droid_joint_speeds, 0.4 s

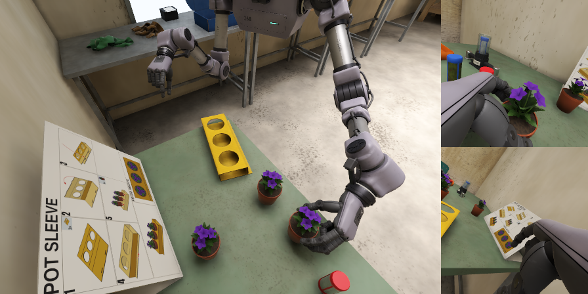R joints 11 -5 132 23 -82 -19, 523 -164 998, 44 23 -87, 77 40 50, 47, tips 15 4 124, 24 88 125, 5 43 74, -11 40 66, -27 37 59. L joints 30 36 70 68 -48 24, 675 463 922, 42 -69 -59, -88 -48 -6, 65, tips 15 -5 125, 24 -86 125, 5 -85 125, -11 -40 66, -27 -38 60. Torso joints 415. Base. Camera 936 416 1445, -52 -41 -75, -58 81 -4

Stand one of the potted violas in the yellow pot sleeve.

[0.00, 0.00, 0.00, 0.00, 0.00, 0.00, 0.51, 0.000, 0.000, 0.000, 0.000, 0.000, 0.000, 0.000, 0.000, 0.000, 0.000, 0.000, 0.000, 0.000, 0.000, 0.000, 0.00, 0.00, 0.00, 0.00, 0.00, 0.00, 0.51, 0.000, -0.031, 0.000, -0.003, 0.010, 0.000, 0.000, 0.012, -0.002, 0.000, 0.000, -0.006, 0.000, 0.000, -0.007, 0.000, 0.000, 0.000, 0.000]
